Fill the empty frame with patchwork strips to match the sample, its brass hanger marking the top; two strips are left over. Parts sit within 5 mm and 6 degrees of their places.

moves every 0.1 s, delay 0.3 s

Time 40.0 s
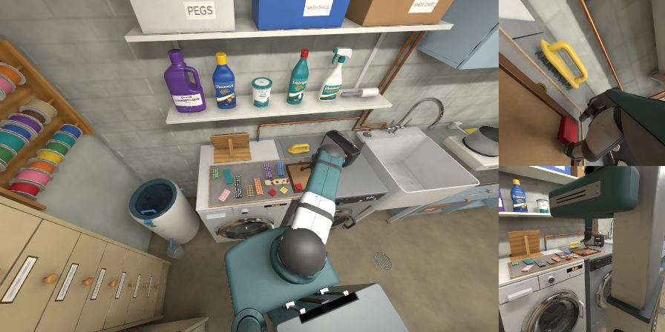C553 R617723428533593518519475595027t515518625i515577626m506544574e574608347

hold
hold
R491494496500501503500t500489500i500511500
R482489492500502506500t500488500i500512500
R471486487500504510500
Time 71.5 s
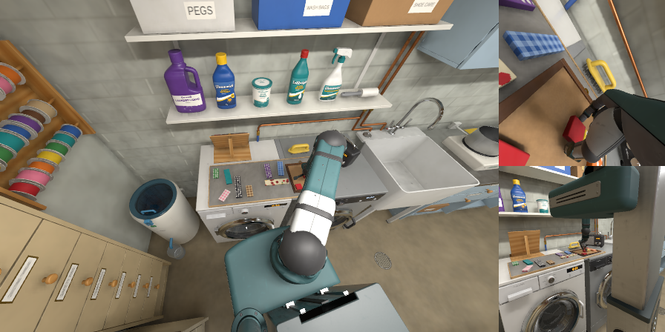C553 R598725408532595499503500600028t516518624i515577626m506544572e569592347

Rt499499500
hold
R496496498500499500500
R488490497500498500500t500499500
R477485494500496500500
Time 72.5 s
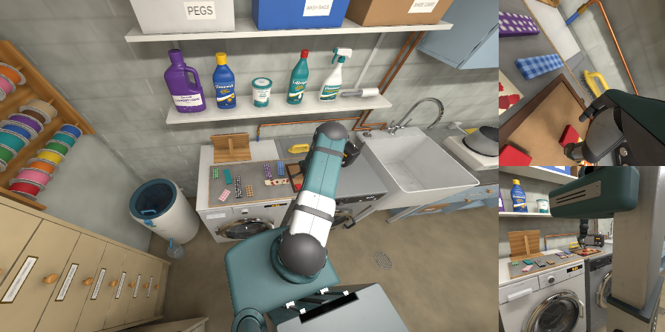C553 R587716405533595502496500600029t515516624i515577626m506544574e562582347

R447500485500490500500
R447500485500489500500
R446500486500489500500
R446500486500488500500
R447501485500488500500
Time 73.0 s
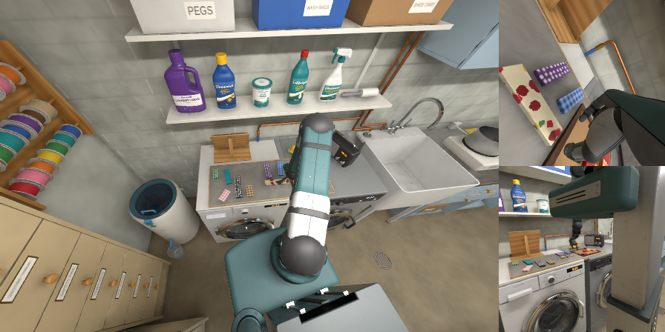C553 R560715397532594507478500598029t515516624i515577626m506544574e548577349

R447501485500488500500
R446500485500487500500
R446500485500487500500
R446500485500487500500
R446500485500487500500
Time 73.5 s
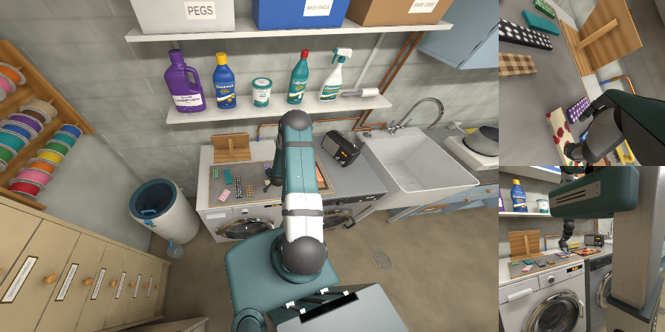C553 R533715390530594514458500591029t515516624i515577626m506544574e531576350

R446500485500487500500
R446500484500486500500
R446501484500486500500
R446500484500487500500
R446500484500487501500
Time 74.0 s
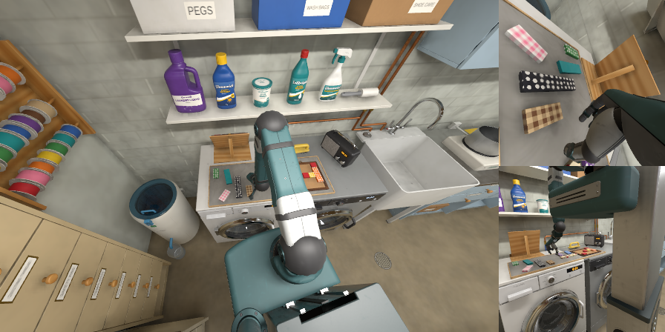C553 R506715383526594521437500578029t515516624i515577626m506544574e512576346

R446500484500487500500
R448504484500487500500
R451509485500488500500
R459513488500491501500
R470516490500494501500
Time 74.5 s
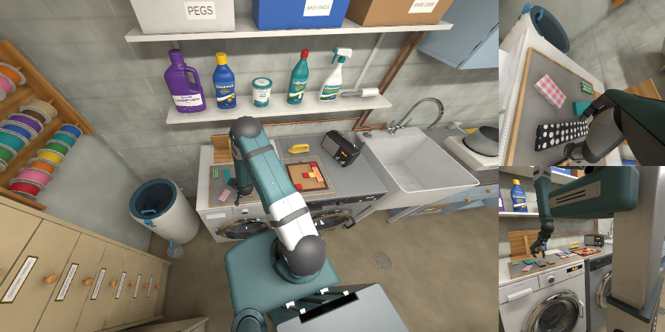C553 R479715375521594527420500560029t515516624i515577626m506544574e495577339

R481513493500496500500
R491506496500498500500
R497501499
hold
hold
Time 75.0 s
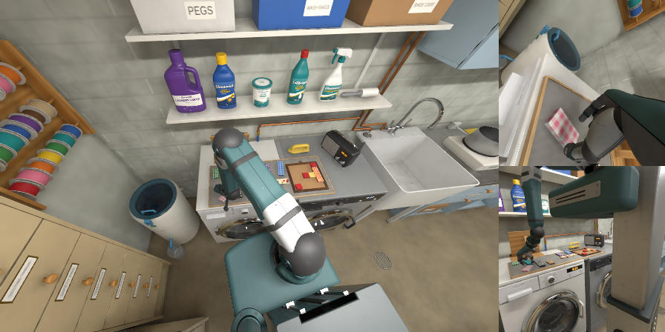C553 R463721371517594530413500549029t515516624i515577626m506544574e486583336

R500506500
R500512500
R500514500
R500512500
R500508499
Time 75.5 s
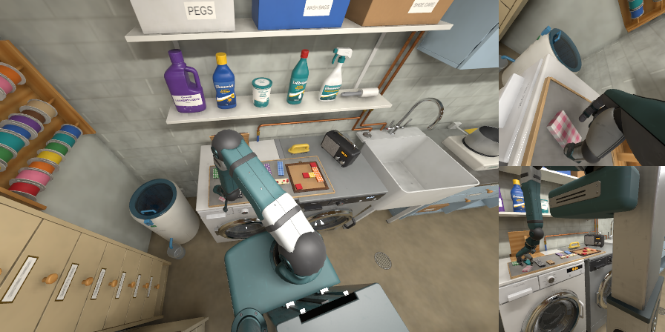C553 R463724371517594530413500549029t515516624i515577626m506544574e486586337

hold
R500500500
hold
Rt500505500i500494500
hold
Rt500505500i500494500
Rt500504500i500493500
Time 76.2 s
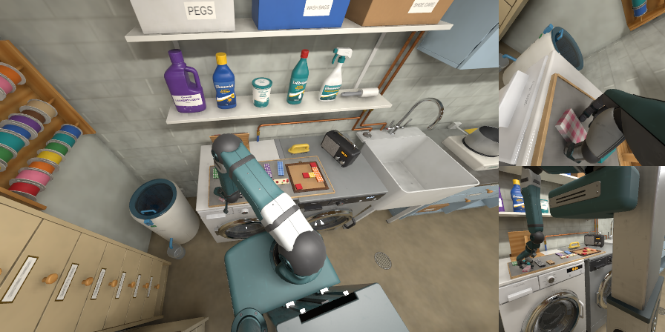C553 R462727371517594530413500549029t515516624i515577626m506544574e485589338

Rt500502500i500496499
Rt500504499i501493498m500500497
Rt500505499i501495498
Rt501508499i501493499m500500497
R500498500m500500497
R500490500m500500497
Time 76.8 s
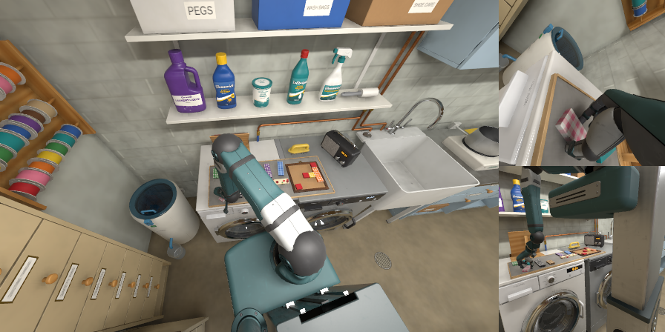C553 R462727371517594530413500549022t515519624i515570625m506544573e485589338

R503481500
R514477502500502500500t500506499m500500497
R528478505501505499500
R541484507501507499500
R551491509502509499500
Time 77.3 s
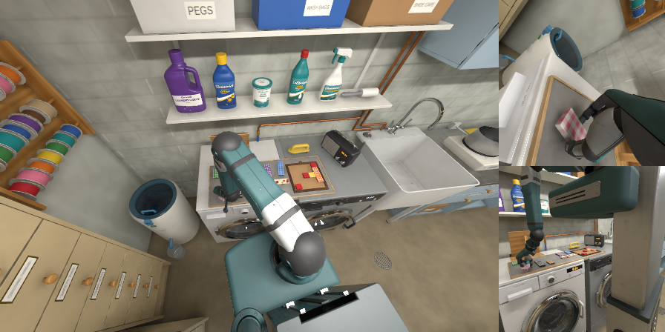C553 R465721371517594530413500550021t515520624i515571626m507544568e488583337

R556496510502511499500
R557499510502511498500
R558500510502512498500
R558501510502512498500
R558501510501512498500
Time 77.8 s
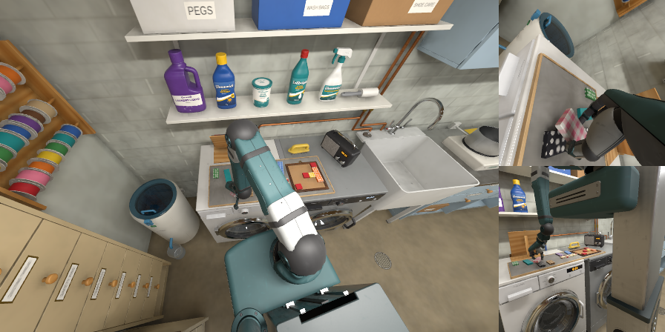C553 R487716374523593529422499562022t515520624i515570626m507544566e502578343

R558500511501512498500
R559500510502513498500
R559500510502513498500
R558500510501512497500
R558500510501512497500
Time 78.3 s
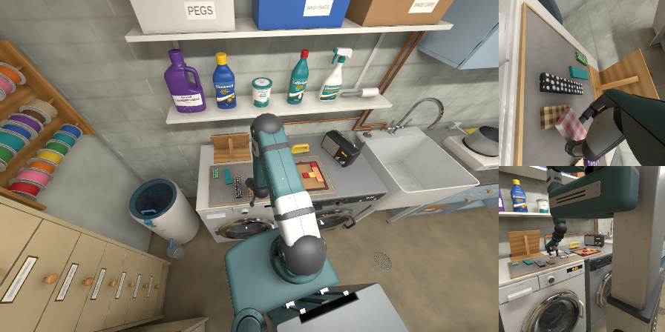C553 R516716379532591526437500578022t515520624i515570626m507544566e522579350

R558500510501512498500
R558500510501512498500
R558500510501512497500
R558500509501511497500
R558500509501511497500
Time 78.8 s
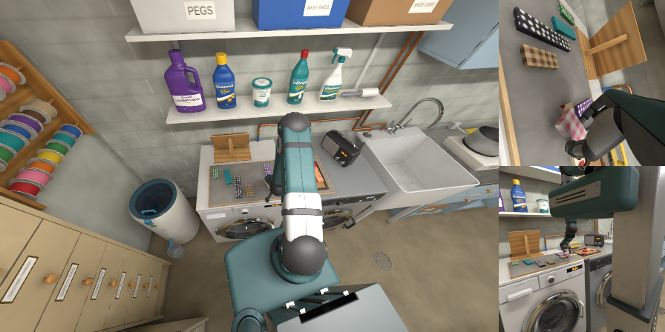C553 R545716384540590520456500590022t515520624i515570626m507544566e542579351

R558499509501510497500
R558499510501510497500
R557500509501509498500
R555502509501509498500
R552504508500508498500
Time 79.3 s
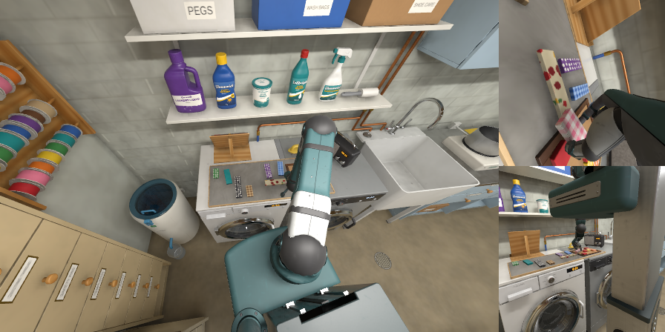C553 R575716389547587512474500597022t515520624i515570626m507544566e560581347

R543506506500506498500
R531508504500504498500
R517505502
hold
hold
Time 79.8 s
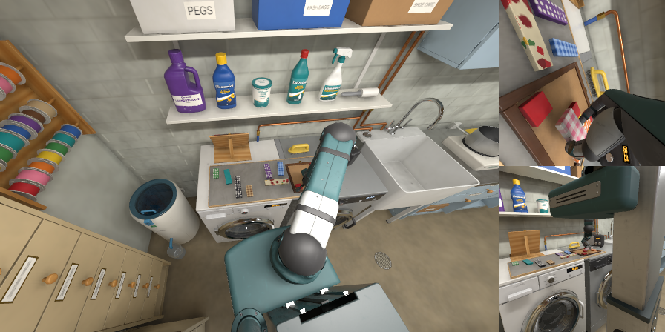C553 R601719392551586506488500599022t515520624i515570626m507544566e572586344

hold
R501504499500501501500
R501509499500502501500
R500511500
R500510500
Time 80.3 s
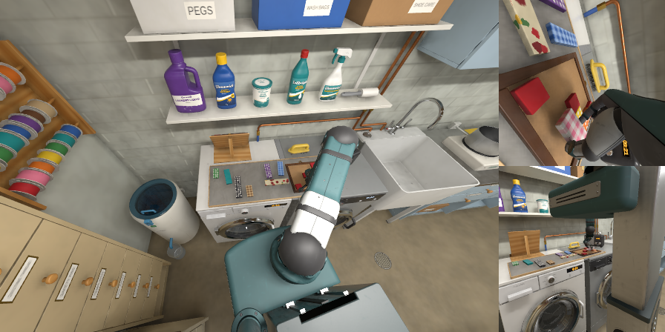C553 R603720393552585506489500599022t515520624i515570626m507544566e573587344

R499510500500500500500
R500510500
R501508500
R503504500
hold
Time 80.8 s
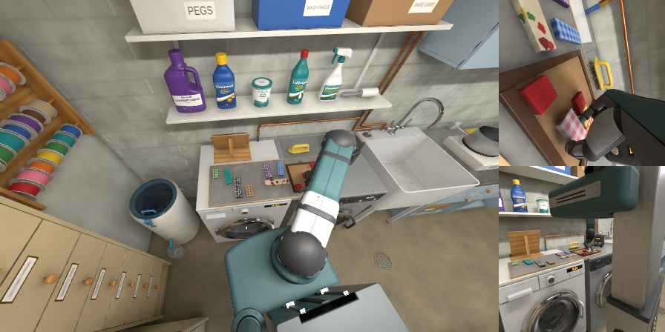C553 R604725393551586505490500600022t515520624i515570626m507544566e574592345

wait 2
Rt500503500i500497500
Rt501500500i500500501
Rt500498500i500502500
Rt500496500i500504500
Rt500496500i500504499
Ri500504500
Rt500501500m500500504
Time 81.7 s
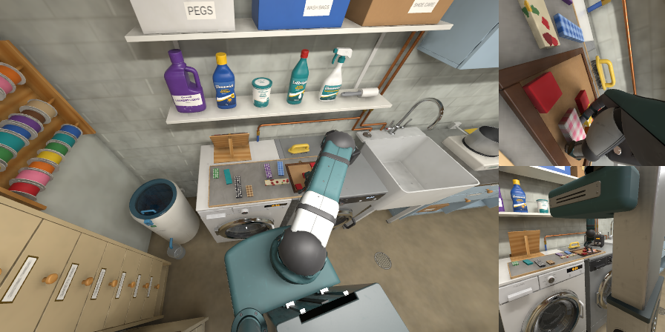C553 R604727393551586505490500600024t515519625i515572626m507544566e574593345

Rt500501500
R501499500503502500500m500500504
R501497499509505500500i500500499m500500503
R502495497513507501500m500500503
R502495496515507501500m500500503
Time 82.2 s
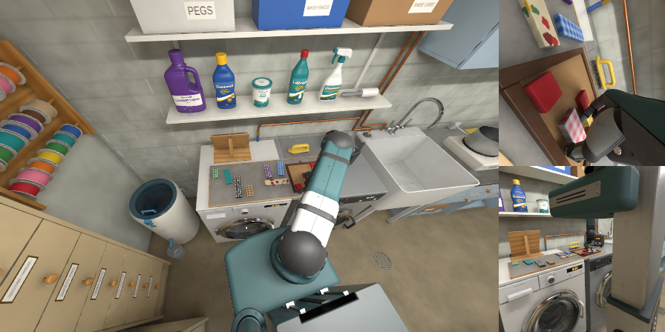C553 R604727393551586505490500600028t515517624i515576626m507544570e574594345

R502496498514505500500
R501497502510503500500
R500499506506501500500
R499500509
R499501510501499500500
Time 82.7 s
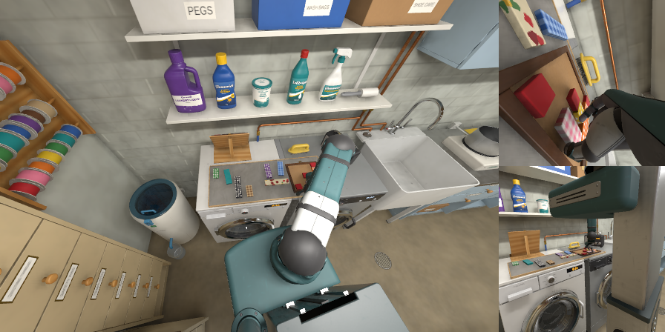C553 R605724392552584519501478597028t515517624i515576625m506543574e576597345

R498501511
R498501510500499500500
R499501508500499500500
R499501505
hold
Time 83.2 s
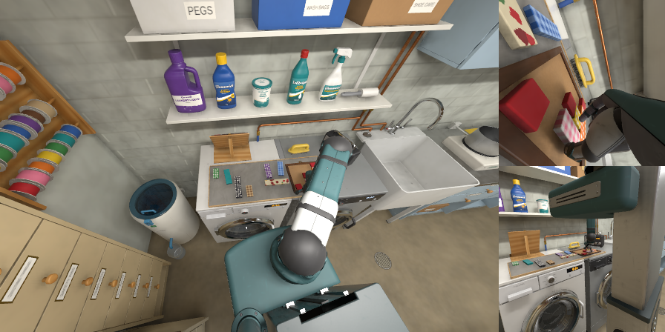C553 R605724397551583522501474597028t515517624i515576625m506544574e574599346

R500499499
R500498496
R501494495
R501488496
R501488498500500500500
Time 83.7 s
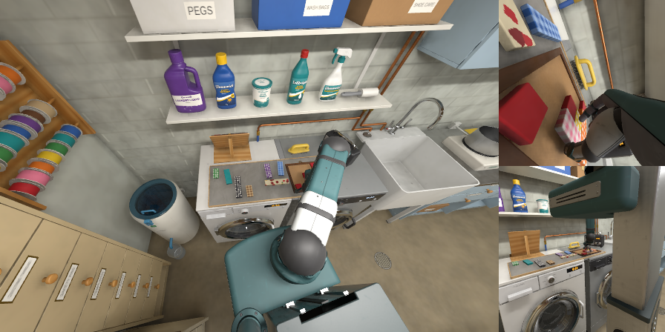C553 R605724399551583522500474597028t515517624i515576625m506544574e574599346

hold
R500499500
hold
hold
R490494501500499501500t500488500i500512500
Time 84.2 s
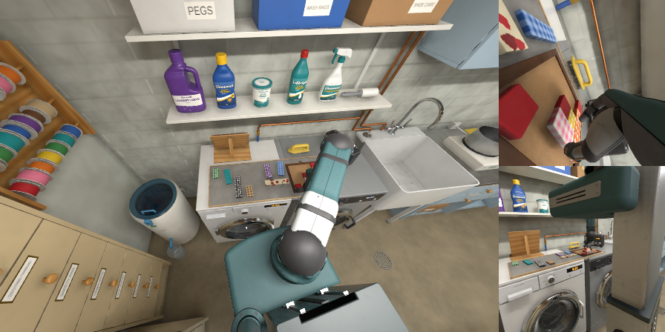C553 R605721397551583522500474597028t515517624i515576625m506544574e574595345

R479488502499497503500t500479500i500521500
R465486503498496505500
R455487504497495507500
R449492505497494508500i500503500
R445497506497494509500
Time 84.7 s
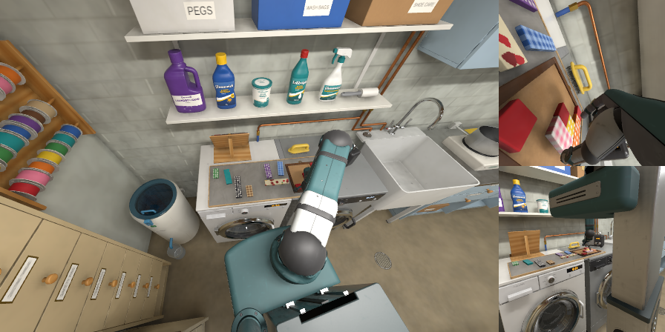C553 R596717398547585523498475597054t515500625i515594625m506544574e570590346

R444499506497494509500
R444499506497494509500
R443499506496494508500
R443500506496494508500
R443500507496495509500
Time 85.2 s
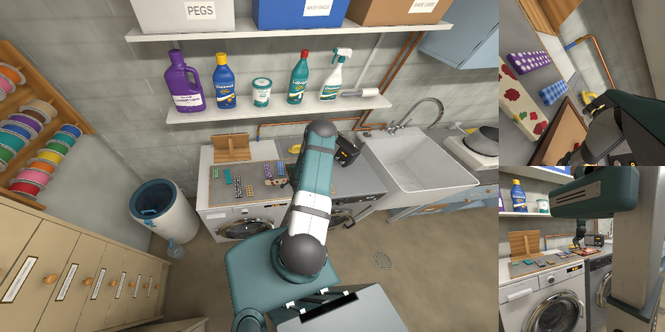C553 R568715401532592522491480598059t515496624i515597625m506544574e555583350

R443499506496495509500
R442499506496496509500
R442499506496496509500
R443500506496496508500
R443500506496497508500
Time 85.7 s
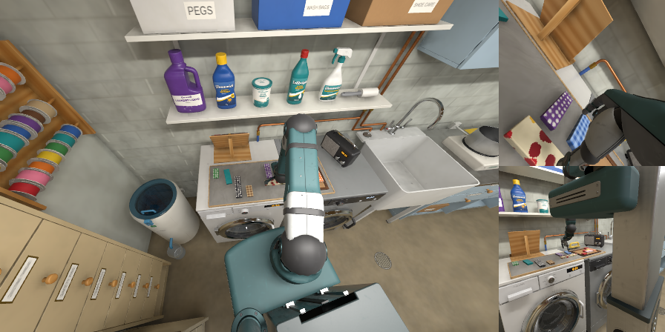C553 R539715404516597517485485598059t515496624i515597625m506544574e538581351

R443499506496498509500
R442499506496498509500
R442500506496499508500
R443500506496499508500
R443500505496500509500
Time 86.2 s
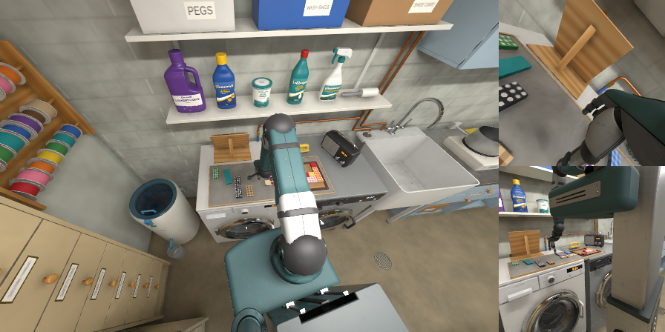C553 R509715407500599510482490598059t515496624i515597625m506544574e522580350

R443499505496501509500
R443499505496501509500
R443500506496501508500
R444501505496501508500
R444501505497502508500
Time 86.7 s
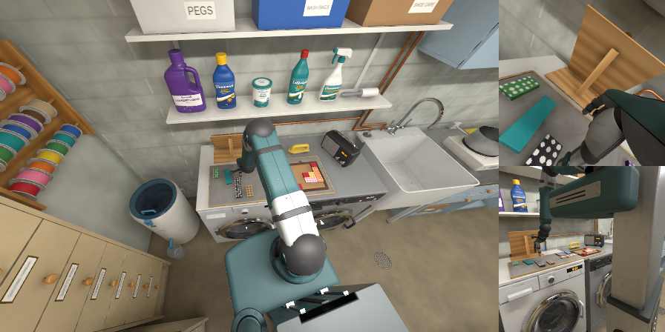C553 R480715410485599503484495599059t515496624i515597625m506544574e507584348

R447505504497502509500
R451510505497503508500
R462515504498502506500
R474516502499501504500
R487510500
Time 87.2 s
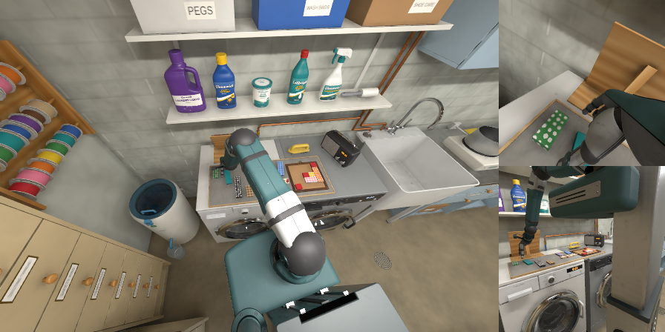C553 R451717413471596497488499599059t515496624i515597625m506544574e495593345

hold
hold
R501501500
hold
R500507500
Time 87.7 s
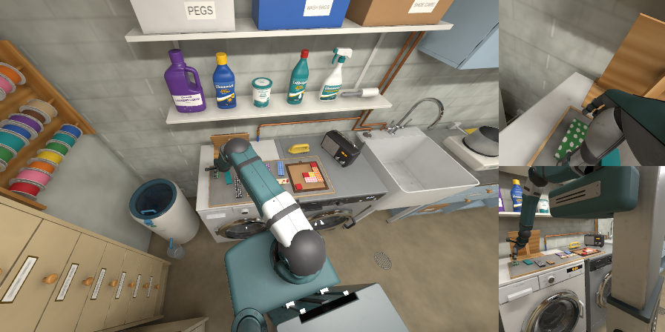C553 R444721414468595496489500599059t515496624i515597625m506544574e492600345

R500512501
R501514501
R501512500500501500500
R500507500
hold
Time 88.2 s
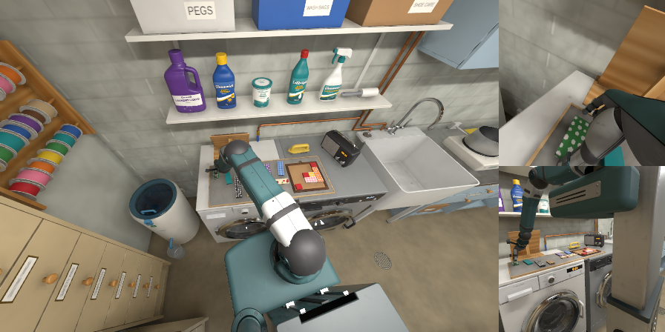C553 R445726414468595496489500599059t515496624i515597625m506544574e492604345

R500500500500500500500
hold
Rt500505500i500495500
hold
Ri500495500
Rt500504500i500495500
Rt500502500i500498500
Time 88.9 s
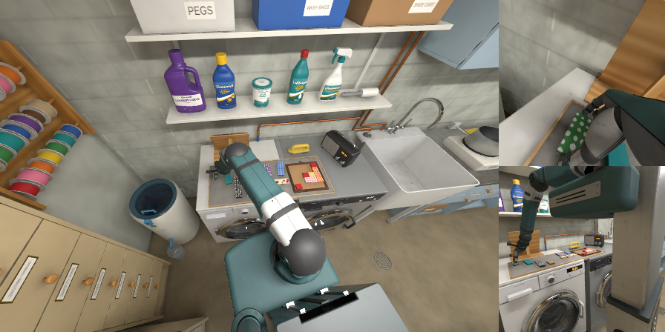C553 R444727414468595496489500599054t515500625i515593625m506544574e492605345

Rt500505501i500495501m500500498
Rm500500497
Rt500507501i500494501m500500497
R501499500t500506500m500500497
R501490500m500500497
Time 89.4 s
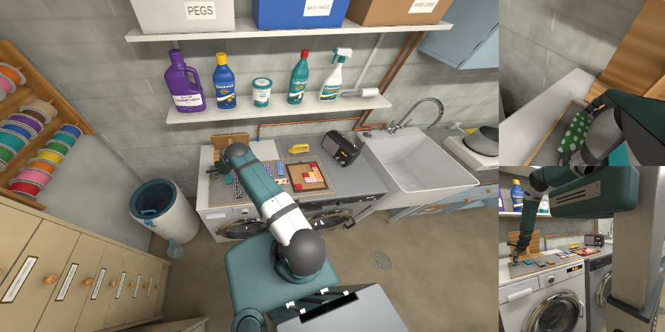C553 R444727414468595496489500599052t515501625i515592626m507544572e492605345

R503480500m500500497
R518480500501498496500
R535486499501497493500
R547492499501496490500m500500498
R552495498501495489500
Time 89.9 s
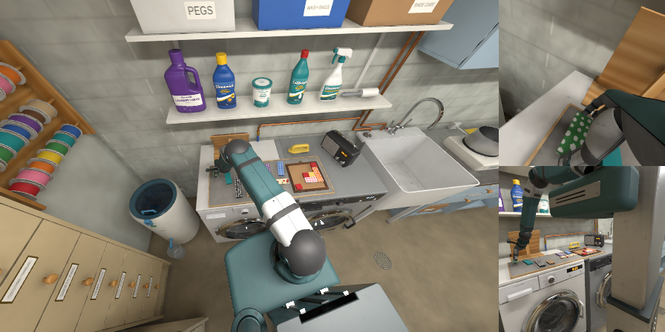C553 R448721414470595497488500599051t515501624i515592626m507544568e494599345

R554497498502494488500
R555497498502494488500
R556497498502494488500
R556497499502494488500
R556497499503494489500
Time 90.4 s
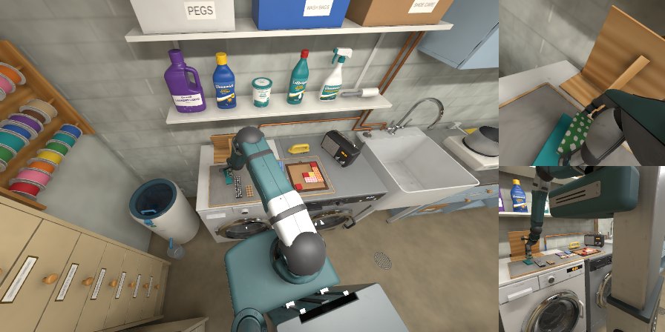C553 R475719413488599498479499598051t515501624i515592626m507544566e505589349

R555497498503494489500
R553499498503495489500
R549502499503496490500
R533512499502497493500
R517520500
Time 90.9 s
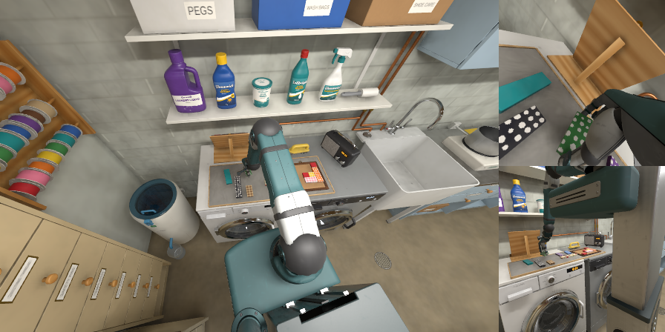C553 R503717412508600503469500595051t515501624i515592626m507544566e518583351

R506524500500498498500
R502521500501496497500
R500513499503492494500
R499505498505487491500
R498501498506485490500
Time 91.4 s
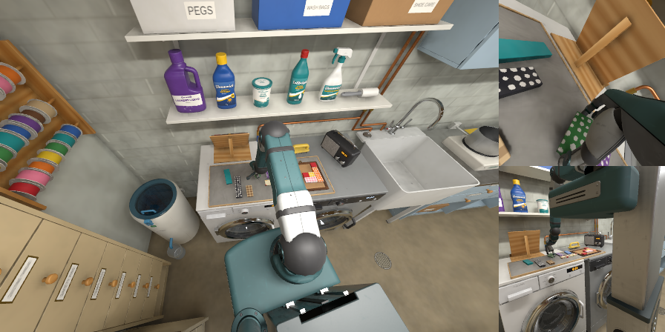C553 R513726411516598506464500593051t515501624i515591626m507544566e522591353

R498501498506485489500
R499501498507486489500
R499501498508486490500
R499501498509487490500
R499500498509488490500
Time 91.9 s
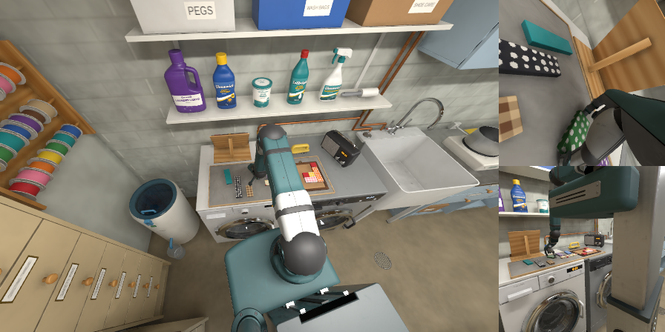C553 R513728411530593522442500581051t515501624i515592626m507544566e520593354

R499492498506492493500
R501483499
R509477499500502500500
R520478498499505501500
R534484497498509502500
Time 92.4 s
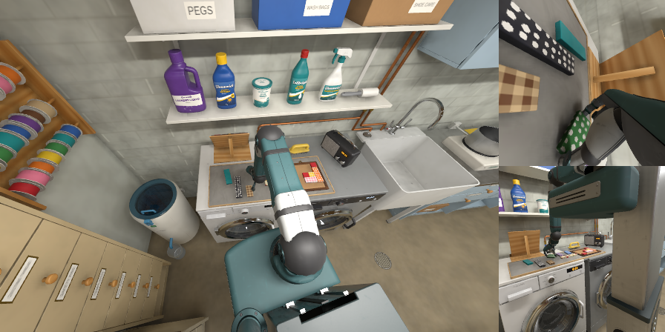C553 R513724411537585538429500570051t515501624i515592626m507544566e519592353

R546490496498512502500
R553495495498513502500
R555498494498514502500
R555500494498514502500
R556500495499514502500
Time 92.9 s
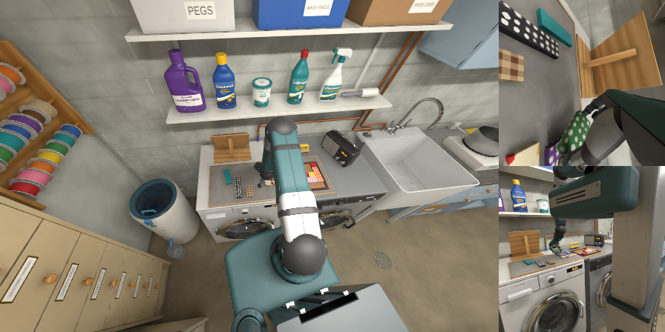C553 R531717408540587529441500581051t515501624i515592626m507544566e530583352

R556499495499515502500
R556499494499515503500
R556500494499515503500
R556500494499514502500
R553503494499513502500
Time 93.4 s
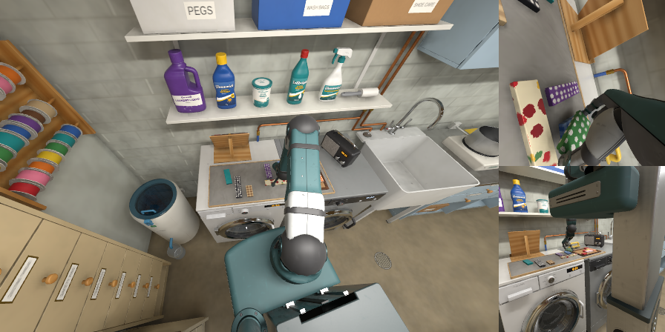C553 R559717405541590516464499593051t515501624i515591626m507544566e547582351

R549507494499512502500
R539510495499510502500
R528511496500507501500
R516507498
hold
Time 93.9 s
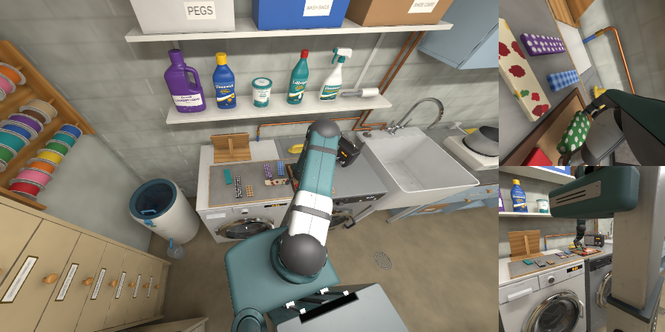C553 R583719402539592505486500599051t515501624i515591626m507544566e562585348

hold
R500500500500500500500
R500501500
R498504500
R497508499
R497511500
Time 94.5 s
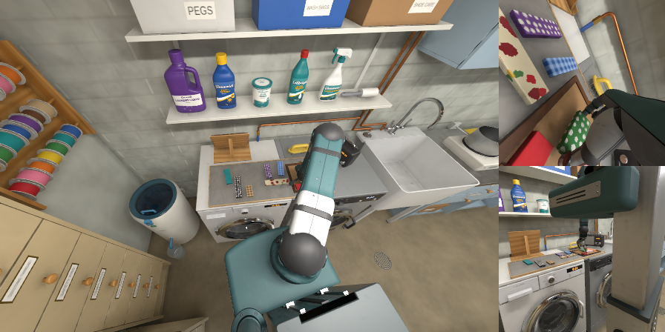C553 R588721401540592505489500599051t515501624i515591626m507544566e564587348

R499511500
R501508500
R503505500500500499500
R503504500
hold
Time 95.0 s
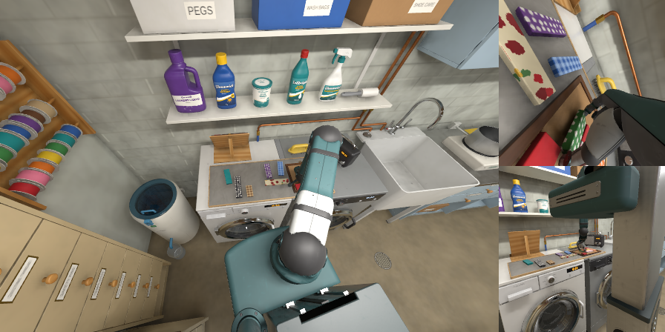C553 R587726401539592505489500599051t514501624i515592626m507544566e564591349

hold
hold
Rt502505501i501496500
Rt501502500i500499500
Rt500499500i500501500
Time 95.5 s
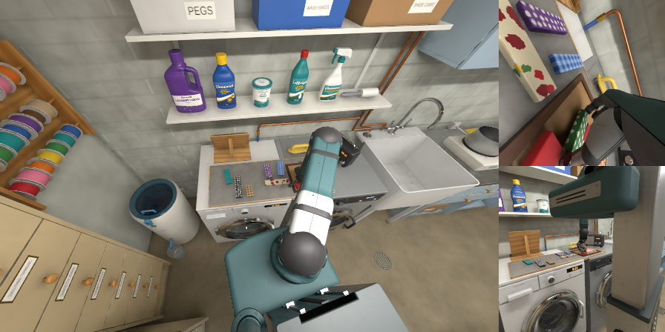C553 R588726401540591505488500599051t514501624i515591626m507544566e565591349

Rt500497500i500503500
hold
hold
R500498500t501499500i500501500m500500503
R500491500i500501500m500500506
R500485500i500501500m500500506
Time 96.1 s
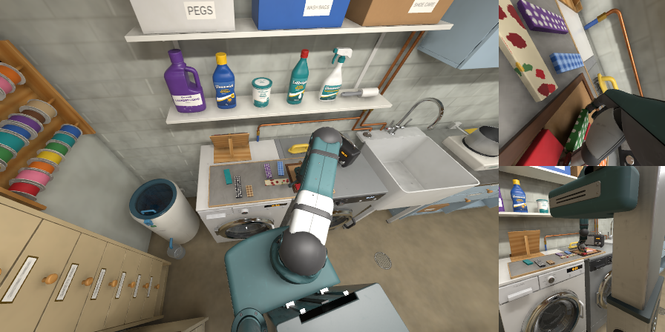C553 R588727401540591505489500599056t514498624i515594626m507544566e565592349

R500488500i500501500m500500505
R500495500
hold
Rm500500501
hold
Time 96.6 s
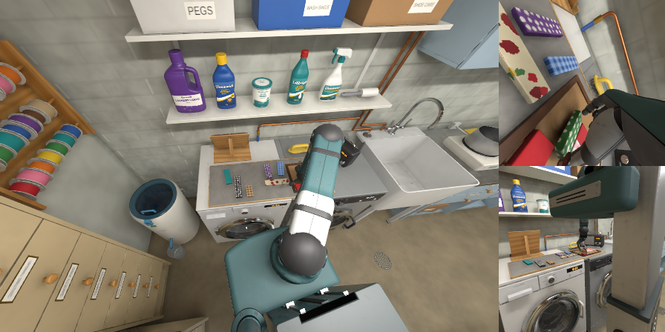C553 R588722401540591505489500599057t515497624i515596625m507543573e564588348

R501502500
R501505500
R502507500
R502506500
R501504500
R500501500
